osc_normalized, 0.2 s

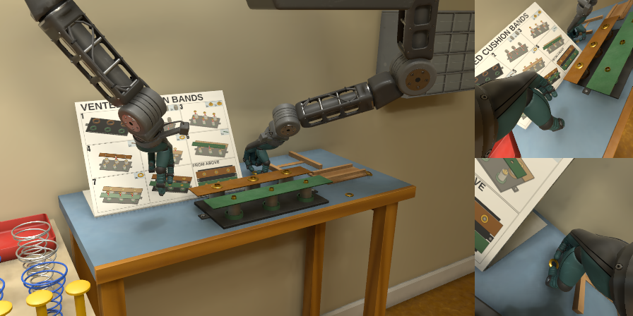R 360 2 9, 4 0 -100, 95 31 4, 9, tips 17 29 107, 18 63 108, 6 43 71, -10 41 63. L 112 332 110, -1 -1 -100, -94 34 0, 51, tips 15 -14 125, 24 -80 125, 7 -80 125, -10 -40 66. Base. Camera -888 511 500, 89 -32 -31, -34 -94 0

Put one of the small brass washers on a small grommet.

[-0.001, -0.004, 0.214, 0.000, 0.000, 0.000, 0.86, 0.000, 0.000, 0.000, 0.000, 0.000, 0.000, 0.000, 0.000, 0.000, 0.000, 0.000, 0.000, 0.000, 0.000, 0.000, 0.000, 0.000, 0.000, -0.06, 0.000, 0.000, 0.000, 0.000, 0.000, 0.000, 0.000, 0.000, 0.000, 0.000, 0.000, 0.000, 0.000, 0.000, 0.000]
